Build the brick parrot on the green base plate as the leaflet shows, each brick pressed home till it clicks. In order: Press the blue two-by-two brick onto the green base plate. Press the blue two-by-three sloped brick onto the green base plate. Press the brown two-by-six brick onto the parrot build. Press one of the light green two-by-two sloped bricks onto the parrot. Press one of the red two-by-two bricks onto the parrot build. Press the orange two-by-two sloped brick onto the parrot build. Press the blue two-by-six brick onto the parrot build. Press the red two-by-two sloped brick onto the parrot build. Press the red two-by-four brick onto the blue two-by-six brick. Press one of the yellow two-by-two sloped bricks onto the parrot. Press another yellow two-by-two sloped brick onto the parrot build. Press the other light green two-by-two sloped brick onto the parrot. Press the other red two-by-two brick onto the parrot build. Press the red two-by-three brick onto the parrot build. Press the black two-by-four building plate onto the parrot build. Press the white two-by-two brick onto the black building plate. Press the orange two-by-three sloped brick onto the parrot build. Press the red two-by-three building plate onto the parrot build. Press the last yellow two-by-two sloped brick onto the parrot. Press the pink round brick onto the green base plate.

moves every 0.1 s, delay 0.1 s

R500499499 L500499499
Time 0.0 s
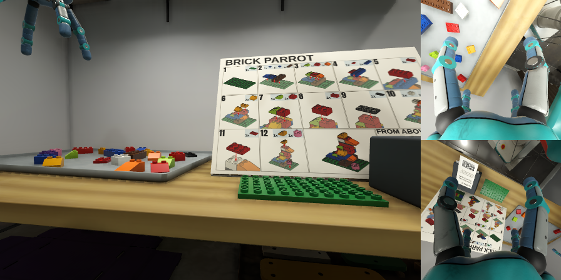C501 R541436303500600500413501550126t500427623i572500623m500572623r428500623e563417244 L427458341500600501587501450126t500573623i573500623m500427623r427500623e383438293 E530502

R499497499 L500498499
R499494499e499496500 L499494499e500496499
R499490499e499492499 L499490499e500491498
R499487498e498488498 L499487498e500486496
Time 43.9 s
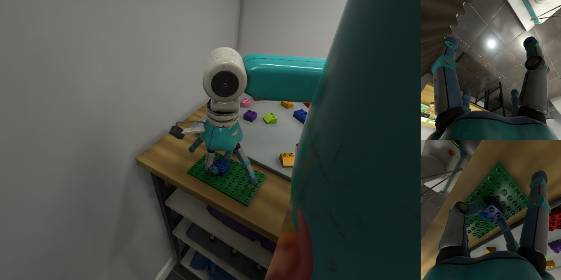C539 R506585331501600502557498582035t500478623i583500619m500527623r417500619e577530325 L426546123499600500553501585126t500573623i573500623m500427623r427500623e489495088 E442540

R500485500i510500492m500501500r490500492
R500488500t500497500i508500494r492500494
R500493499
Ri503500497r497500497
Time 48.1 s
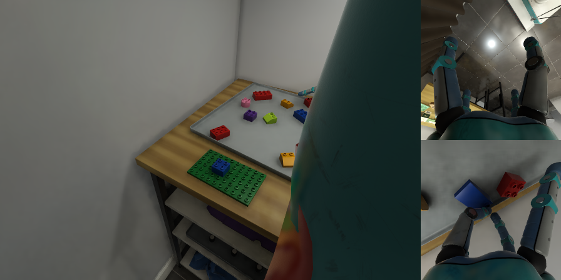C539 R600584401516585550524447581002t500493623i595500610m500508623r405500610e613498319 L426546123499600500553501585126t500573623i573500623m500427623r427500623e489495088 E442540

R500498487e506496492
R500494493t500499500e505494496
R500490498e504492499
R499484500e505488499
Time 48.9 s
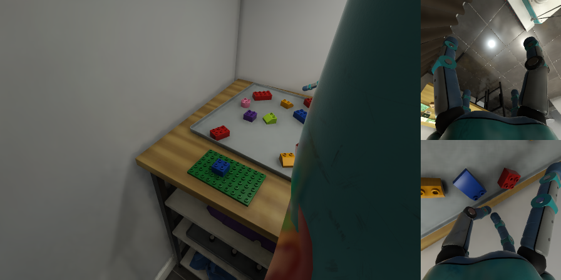C539 R600575398516585550525447581003t500492623i595500610m500508623r405500610e618491316 L425546123499600500553501585126t500573623i573500623m500427623r427500623e489495088 E442540

R499495501
hold
R500499500
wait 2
R500499500
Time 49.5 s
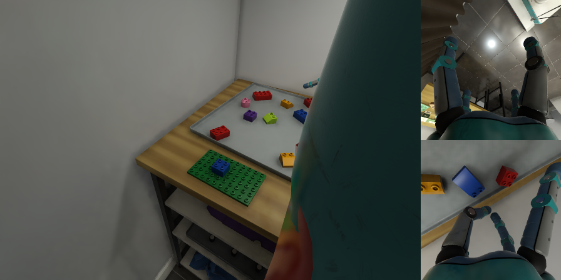C539 R599574398516585550524447581003t500492623i595500610m500508623r405500610e618490316 L425546123499600500553501585126t500573623i573500623m500427623r427500623e489495088 E442540

Re500515490
Re499530481
Re495537478
Re491538479
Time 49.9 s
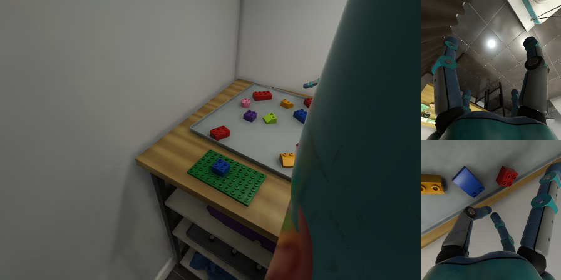C539 R599574398515585550524447582003t500492623i595500610m500508623r405500610e617500310 L426546123499600500553501585126t500573623i573500623m500427623r427500623e489495088 E442540

Re487539481
Re484538483
Re480537485
Re477536487
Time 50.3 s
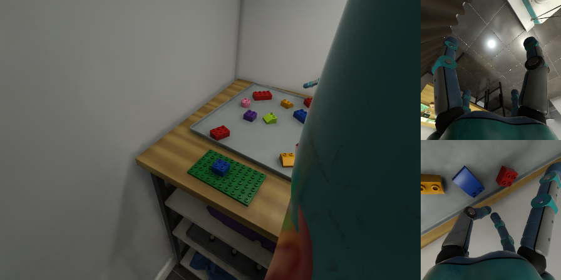C539 R599574398516585550524447581003t500492623i595500610m500508623r405500610e610516303 L425546123499600500553501585126t500573623i573500623m500427623r427500623e489495088 E442540

Re476531490
R500500500
hold
hold
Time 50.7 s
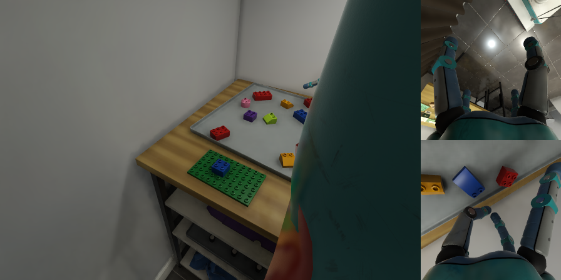C539 R599574398516585550524447581003t500492623i595500610m500508623r405500610e604524301 L425546123499600500553501585126t500573623i573500623m500427623r427500623e489495088 E442540

hold
hold
R491497503498495500500t500493500m500508500
R481495506495488500500t500484500m500516500
R466496511492479500500t500480500m500520500
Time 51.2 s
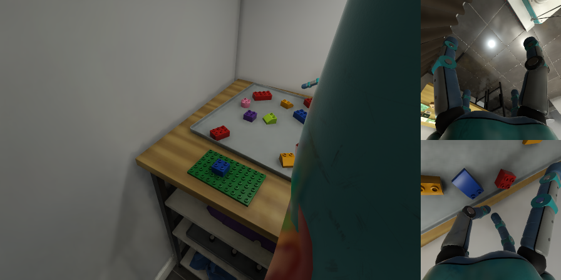C539 R596573399512587549518450585016t500485623i595500610m500514623r405500610e605522303 L425546123499600500553501585126t500573623i573500623m500427623r427500623e489495088 E442540

R453497516489471499500
R447497518487465496500
R451498515485461494500
R478499503486460492500
